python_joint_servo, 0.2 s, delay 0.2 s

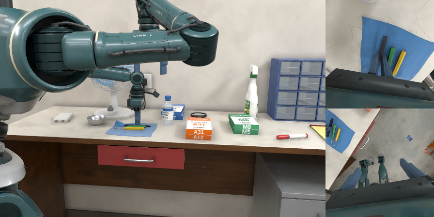R joints 92 43 -63 114 -76 115 -105, 380 -172 395, 0 0 -100, 0 -100 0, 110. L joints 76 16 -88 58 80 -81 -6, 574 109 122, -1 -1 -100, -75 -66 1, 10. Torso joints 374. Base. Camera -247 -827 469, 71 67 -22, 69 -72 1
right.servo_j([1.607, 0.749, -1.106, 1.990, -1.331, 2.003, -1.841])
right.gripper.move(0.110)
left.servo_j([1.319, 0.280, -1.533, 1.011, 1.391, -1.417, -0.113])
left.gripper.move(0.010)
torso.move(0.374)
base.move(0.000, 0.000, 0.000)

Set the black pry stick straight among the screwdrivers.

right.servo_j([1.607, 0.750, -1.105, 1.990, -1.331, 2.003, -1.842])
left.servo_j([1.321, 0.264, -1.531, 0.987, 1.392, -1.419, -0.121])
left.gripper.move(0.007)
